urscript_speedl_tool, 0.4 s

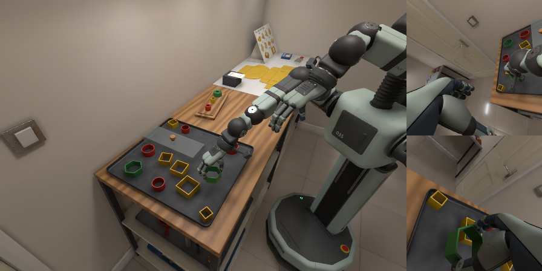R 31 602 520, -1 100 0, -92 -1 -38, 56, tips 13 4 105, 20 72 105, 5 72 105, -8 34 50. L 230 323 462, 0 100 0, 94 0 35, 81, tips 13 10 103, 18 -89 104, 3 -89 105, -11 -90 102. Base. Camera 1547, 0 63 78, 100 0 0

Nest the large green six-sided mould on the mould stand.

speedl(in_tool([-0.201, -0.100, -0.022, -0.01, 0.00, 0.40]), a=5) # right
rq_move(125) # right
set_thumb([0.000, 0.000, 0.000]) # right
set_index([0.000, 0.000, 0.000]) # right
set_middle([0.000, 0.000, 0.000]) # right
set_ring([0.000, 0.003, -0.009]) # right
speedl(in_tool([0.001, 0.001, 0.000, 0.00, 0.00, 0.00]), a=5) # left
rq_move(0) # left
set_thumb([0.000, 0.000, 0.000]) # left
set_index([0.000, 0.000, 0.000]) # left
set_middle([0.000, 0.000, 0.000]) # left
set_ring([0.000, 0.000, 0.000]) # left
set_base([0.000, 0.000, 0.000])
